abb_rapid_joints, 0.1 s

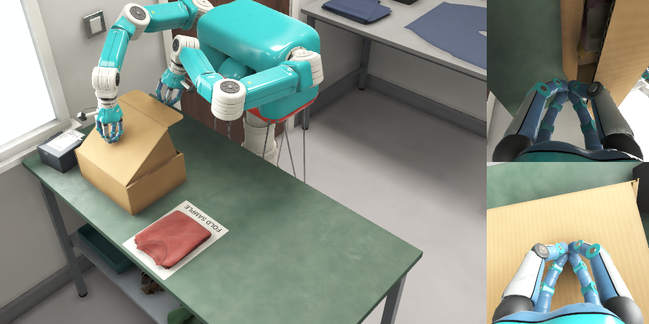R joints 110 22 -106 52 -60 72 6, 598 -58 186, 13 1 -99, -76 -64 -11, 4, tips 0 -9 123, 9 0 124, 0 9 123, -9 0 123. L joints 94 21 -64 111 -108 93 154, 378 -58 220, 38 -18 -91, 65 75 12, 5, tips 0 9 124, 9 0 124, 0 -9 123, -9 0 124. Torso joints 417. Base. Camera 1192 1290 1257, -50 -58 -64, -74 67 -3
T_ROB_R: MoveAbsJ [109.9,21.6,-106.2,51.9,-60.0,72.1,5.8], vmax, fine, tool0;
T_ROB_R: g_MoveTo 4.4;
T_ROB_R: Set_thumb [0.0,-8.8,123.4];
T_ROB_R: Set_index [9.4,0.0,123.5];
T_ROB_R: Set_middle [0.0,9.0,122.8];
T_ROB_R: Set_ring [-8.9,0.0,123.1];
T_ROB_L: MoveAbsJ [94.4,21.2,-64.5,110.6,-108.3,93.0,154.3], vmax, fine, tool0;
T_ROB_L: g_MoveTo 4.6;
T_ROB_L: Set_thumb [0.0,8.8,123.6];
T_ROB_L: Set_index [9.2,0.0,123.8];
T_ROB_L: Set_middle [0.0,-9.1,122.8];
T_ROB_L: Set_ring [-9.2,0.0,123.8];
Set_torso [416.6];
Set_base [0.0,0.0,0.0];

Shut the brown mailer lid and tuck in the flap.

T_ROB_R: g_MoveTo 3.7;
T_ROB_R: Set_thumb [0.0,-8.5,123.3];
T_ROB_R: Set_index [8.9,0.0,123.3];
T_ROB_R: Set_middle [0.0,8.7,122.5];
T_ROB_R: Set_ring [-8.9,0.0,122.5];
T_ROB_L: MoveAbsJ [94.2,21.2,-64.3,110.3,-108.0,92.9,154.0], vmax, fine, tool0;
T_ROB_L: g_MoveTo 3.3;
T_ROB_L: Set_thumb [0.0,9.2,123.4];
T_ROB_L: Set_index [8.7,0.0,123.6];
T_ROB_L: Set_middle [0.0,-8.2,123.4];
T_ROB_L: Set_ring [-8.8,0.0,123.7];
Set_base [0.2,0.0,0.0];
